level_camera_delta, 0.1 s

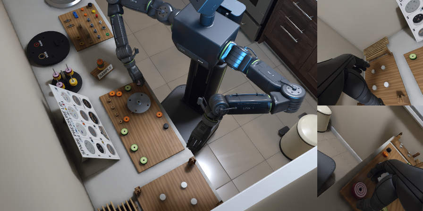R -87 1465 938, 0 100 0, 63 0 -78, 51, tips 13 7 105, 20 71 105, 6 71 106, -9 34 56, -18 33 50. L 181 1199 481, 0 100 0, 63 0 77, 81, tips 13 10 103, 18 -89 104, 3 -90 105, -11 -90 102, -24 -88 86. Base. Camera 1515, 2 88 47, 100 -2 0

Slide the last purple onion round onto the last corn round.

R504507500500498500499t500500500i500500500m500500500r500500500l500500499 L500500500 B500500500
